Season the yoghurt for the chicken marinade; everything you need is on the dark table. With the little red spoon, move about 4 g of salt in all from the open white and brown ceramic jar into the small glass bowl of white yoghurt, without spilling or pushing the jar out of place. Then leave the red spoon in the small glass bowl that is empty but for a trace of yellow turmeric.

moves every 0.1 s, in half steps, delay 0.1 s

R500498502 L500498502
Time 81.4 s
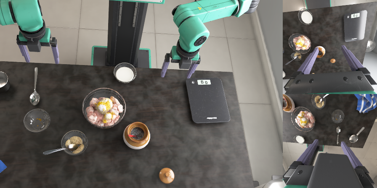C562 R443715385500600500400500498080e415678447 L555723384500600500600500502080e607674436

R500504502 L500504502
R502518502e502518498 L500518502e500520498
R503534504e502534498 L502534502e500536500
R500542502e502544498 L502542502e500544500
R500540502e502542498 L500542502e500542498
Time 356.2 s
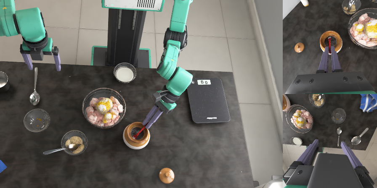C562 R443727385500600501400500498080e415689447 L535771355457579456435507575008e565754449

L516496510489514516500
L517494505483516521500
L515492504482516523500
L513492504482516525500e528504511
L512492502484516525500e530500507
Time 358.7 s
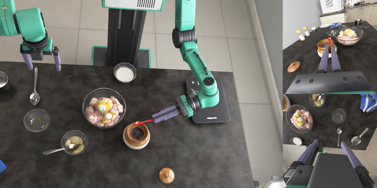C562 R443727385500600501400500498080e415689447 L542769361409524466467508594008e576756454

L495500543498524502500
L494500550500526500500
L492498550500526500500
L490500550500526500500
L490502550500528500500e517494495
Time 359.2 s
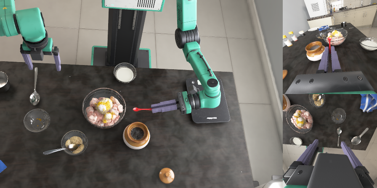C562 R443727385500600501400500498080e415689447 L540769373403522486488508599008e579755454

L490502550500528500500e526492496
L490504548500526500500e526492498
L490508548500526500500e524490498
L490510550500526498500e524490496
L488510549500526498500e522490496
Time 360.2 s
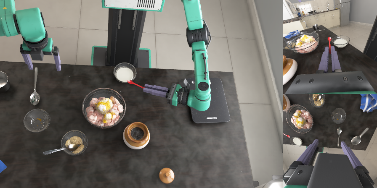C562 R443727385500600501400500498080e415689447 L534774399409526533536507593008e590751454

L488508549491518483500e528490511
L491504542488510476500e539486518
L496500535485504472500e544482521
L498496525485500470500e535484514
L498492511483500468500
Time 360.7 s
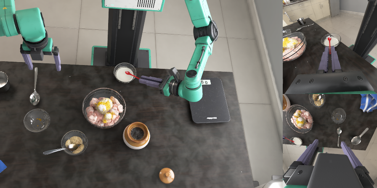C562 R443727385500600501400500498080e415689447 L531776410421546541549508587008e599748458

L497490505483500468500
L496490503483500468500
L497488505483500468500
L495486505483500468500
L493486505483500468500
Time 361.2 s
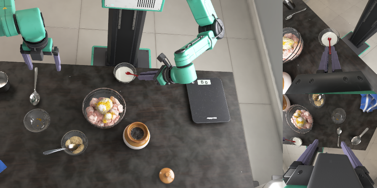C562 R443727385500600501400500498080e415689447 L530774412439573531551507585008e603745457

L491484508483500468500
L489482508483500468500e492482467
L489482508483500468500e493474459
L489484508483500468500e490470453
L488484510483500470500e484470452
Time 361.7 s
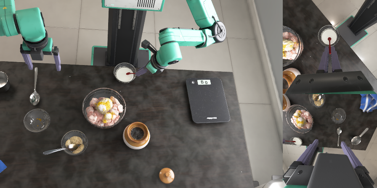C562 R443727385500600501400500498080e415689447 L527770414467593515553505585008e601739447

L486484511485500470500e475470449
L486486511485500470500e467468447
L487488508485500474500e468472457
L493492505489500482500e475480470
L497496505e487490486
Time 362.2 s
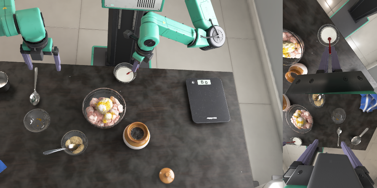C562 R443727385500600501400500498080e415689447 L523767416491600502554503584008e595733436

L501498504500500498500
hold
hold
L500476502498500500500e502482489
L500454498498500502500e507460481
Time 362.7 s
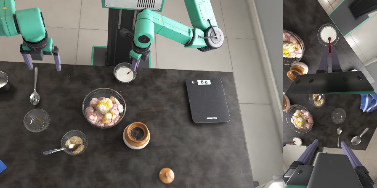C562 R443727385500600501400500498080e415689447 L523766416495600500554502584008e593731434

L507446470503496508500e523440482
L516446440507490515500e535426488
L526450423507480517500e536428496
L528456416505472515500e522454500
L527468416502468510500e506474497
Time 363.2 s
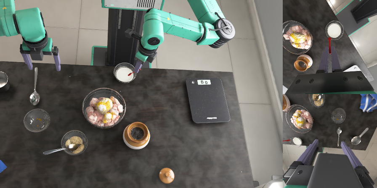C562 R443727385500600501400500498080e415690447 L525753405487599502547504588008e599715431

L525480417501464506500e493490493
L524490415499462504500e486494490
L522498413498464502500
L522500413498464500500
L520500415498462500500
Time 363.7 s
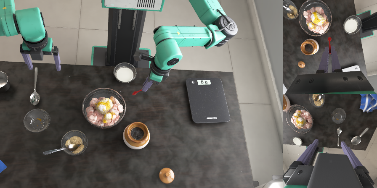C562 R443727385500600500400500498080e415689447 L532749379480598499513504599008e596711428

L518500416496462501500
L516502416496464499500
L514512429498470498500
L511520445498476498500
L509522460496482499500
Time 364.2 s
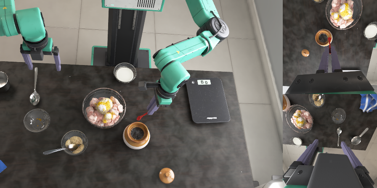C562 R443727385500600500400500498080e415689447 L536750359481598493484503599008e587709423

L506520475498486498500
L504514489
L502504498
hold
hold
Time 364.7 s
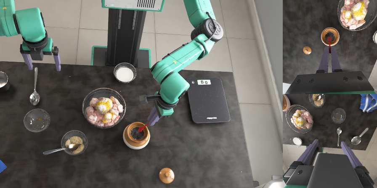C562 R443727385500600500400500498080e415689448 L537754352483598491474505596008e583709422

hold
L496520503503500491500
L492540501507500481500
L489548498508500476500
L489548496506500477500
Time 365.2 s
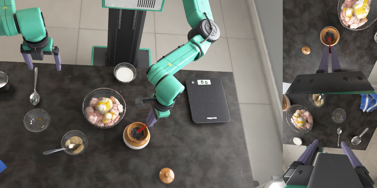C562 R443726385500600500400500498080e415689447 L536758352489599493474504597008e578709421

L489550498505500479500
L489548498503500483500
L492538499
L496526501498500500500
L498516502494498513500
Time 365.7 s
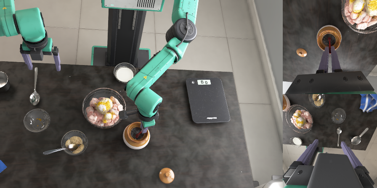C562 R443727385500600500400500498080e415689447 L533771350505600499475503597008e559710421

L501510504492494524500
L501508504489492528500
L501510504489492530500
L496508503490492526500
L492506499491494520500
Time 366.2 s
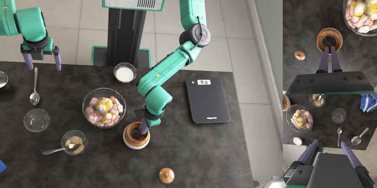C562 R443726385500600500400500498080e415689447 L532774351487599490469505595008e575717422

L492504499496496511500
L494500501497498507500
L498498500495500509500
L505498503492500515500
L505496503493500517500e535508514
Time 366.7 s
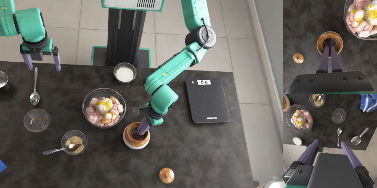C562 R443727385500600501400500498080e415689447 L530775350475595484465506594008e584722426

L505496503493500517500
L502496502493502517500
L500498502493502517500
L498498502493500517500
L500496502492500515500
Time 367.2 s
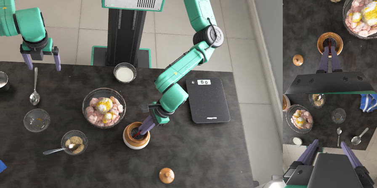C562 R443727385500600501400500498080e415689447 L531775350460589478465507593008e591725430

L503496504492500515500
L505494505492500515500
L509490505496500511500
L509486505
L509488507
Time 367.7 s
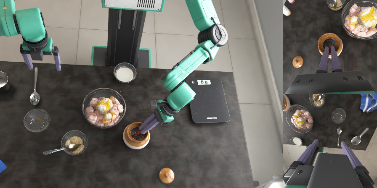C562 R443727385500600501400500498080e415689447 L532774350450582473464508593008e596727433

L511488506498502502500
L513488506499504504500
L513490508497504507500
L515494508497504509500
L517494507496504511500
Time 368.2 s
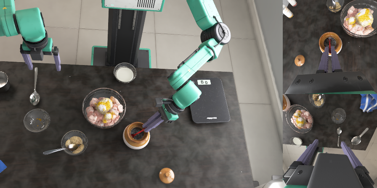C562 R443727385500600501400500498080e415689447 L535771352447580474465508593008e599727435

L517496507494506513500
L517496507492506515500
L519494507492506524500
L519490505489508530500
L517490503488508535500
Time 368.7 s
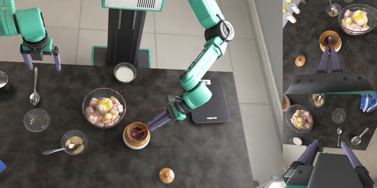C562 R443727385500600501400500498080e415689447 L539770353434570472469508595008e604728440

L514488502488508537500
L512490502488508537500
L509492503488506537500
L507498503490504536500
L505502503490504534500
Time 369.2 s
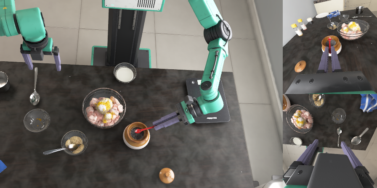C562 R443727385500600501400500498080e415689447 L543768353412538471472509596008e603735444

L503500504493502521500
hold
hold
hold
hold
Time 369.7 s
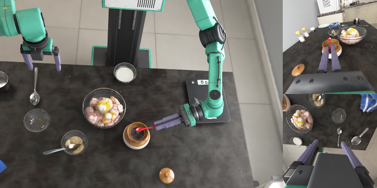C562 R443727385500600501400500498080e415689447 L543768353408525471472509596008e600737444

L500500502499502504500
L500502502497502507500
L500502500498500511500
L498504502496500513500
L497502509496502515500
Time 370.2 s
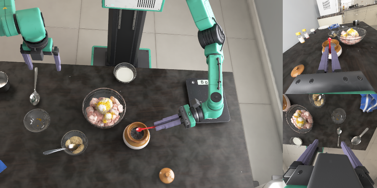C562 R443727385500600501400500498080e415689447 L544769353406520471473509596008e598738443

L496502515496506513500
L494500527497510507500
L494498539500516500500
L494498552502520498500
L493496556502522498500
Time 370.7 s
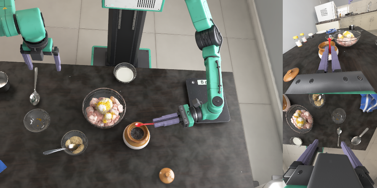C562 R443727385500600501400500498080e415689447 L542769358403512478479509597008e596739442

L491496556500524498500
L489498557500524498500e508494501
L487500557500524498500
L489502557499524496500
L489504557500524498500
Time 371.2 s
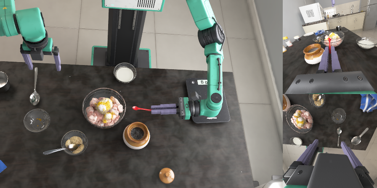C562 R443727385500600501400500498080e415689447 L540770374401515501502509600008e600739445

L489504557500524498500
L487506555499524496500
L487508555499522496500
L487508555499522496500
L487510555499522494500
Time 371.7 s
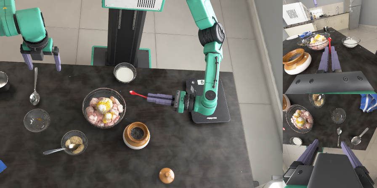C562 R443727385500600501400500498080e415689447 L536772389404518521523509597008e601740448

L485512555497524492500
L485512553497522492500
L485512555496520488500
L487512555493518485500
L490508550490514479500
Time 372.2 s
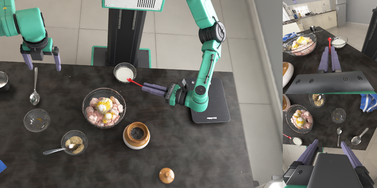C562 R443727385500600501400500498080e415689447 L532775403412527539542509590008e603741451

L493504542487508474500
L495498531485504470500
L496496523483502468500
L496492513483500468500
L497490507483500468500
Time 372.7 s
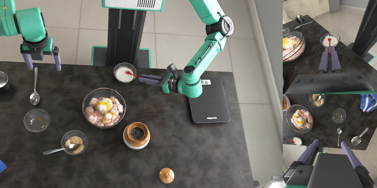C562 R443727385500600501400500498080e415689447 L531776411424551539550508586008e610737455

L496488503480500467500
L494486503480500467500
L495484505482500466500
L493484507482500466500
L489484508482500466500
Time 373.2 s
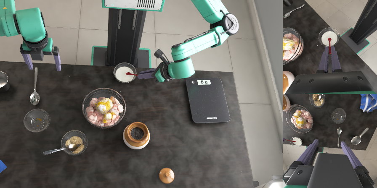C562 R443727385500600501400500498080e415689447 L529773412444578527552508585008e612732452

L487482508482500466500e482490465
L487482508482500466500
L487482508482500466500
L486484511482500466500
L484486511483500468500
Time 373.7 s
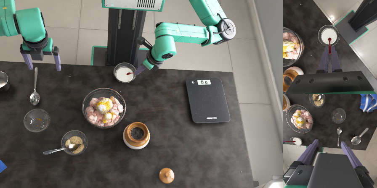C562 R443727385500600501400500498080e415689447 L526769414472595512554505584008e606730443

L488488510484500474500e461484460
L491492508488500480500e474474466
L497494505e486480480
hold
hold
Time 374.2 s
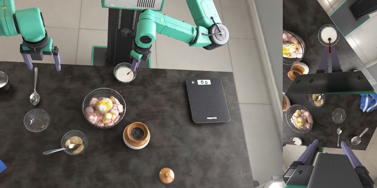C562 R443727385500600500400500498080e415689447 L523766416493600500555504584008e597726434

hold
L499478504e500480490
L500458498500500502500e506464485
L507446470504496510500e513464492
L517444442507492515500
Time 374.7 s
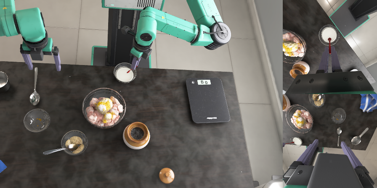C562 R443727385500600501400500498080e415689447 L523762416492600500555504584008e597722432

L524450425507484515500
L527458416504476513500
L526468414502470510500
L524478415501468508500
L524490413499468504500
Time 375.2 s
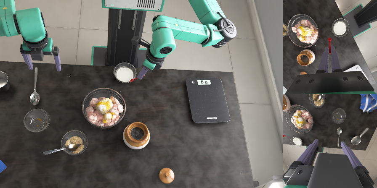C562 R443727385500600500400500498080e415689447 L528750396479598503539505592008e600717431

L524498411498466502500
L522500411498466500500
L520500412498466500500
L520500412496466499500
L518502416496466499500
